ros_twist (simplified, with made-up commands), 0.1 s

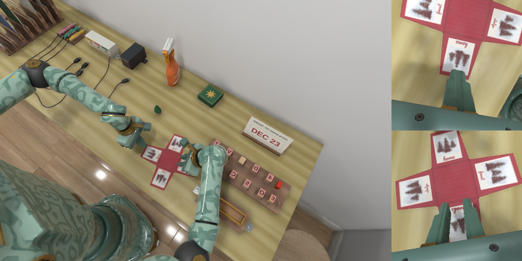R 501 -167 931, -20 53 -82, 94 35 0, 20. L 443 -9 952, 9 -27 -96, -94 -35 1, 0. Base. Camera 337 -372 1734, 34 28 -90, 66 -75 1

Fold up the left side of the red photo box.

right_twist: {linear: {x: -0.005, y: -0.003, z: -0.111}, angular: {x: 0.04, y: 0.01, z: -0.04}}
right_gripper: {position: 0.020}
left_twist: {linear: {x: -0.028, y: 0.099, z: -0.095}, angular: {x: 0.57, y: 0.30, z: 0.00}}
left_gripper: {position: 0.000}
cmd_vel: {linear: {x: 0.000, y: 0.000}, angular: {z: 0.00}}
